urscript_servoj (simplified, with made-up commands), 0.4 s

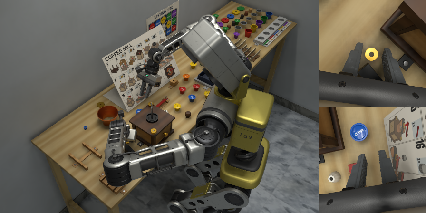R joints 105 48 -118 104 -71 47 -28, 462 -132 85, 12 43 -89, 96 -26 0, 22. L joints 90 48 -111 109 -90 44 -17, 433 110 17, 12 -44 -89, -97 -26 -1, 34. Torso joints 320. Base. Camera -89 894 1140, 30 -65 -70, -91 -41 0
right: servoj([1.8335, 0.8332, -2.0551, 1.8232, -1.2382, 0.8268, -0.4928])
right: rq_move(204)
left: servoj([1.5659, 0.8303, -1.9424, 1.8946, -1.5624, 0.7617, -0.2993])
left: rq_move(176)
set_torso([0.320])
set_base([0.000, 0.000, 0.0000])

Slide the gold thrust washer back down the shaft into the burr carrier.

right: rq_move(203)
left: servoj([1.5633, 0.8270, -1.9410, 1.8884, -1.5572, 0.7617, -0.3038])
left: rq_move(215)
set_base([0.000, 0.000, -0.0004])
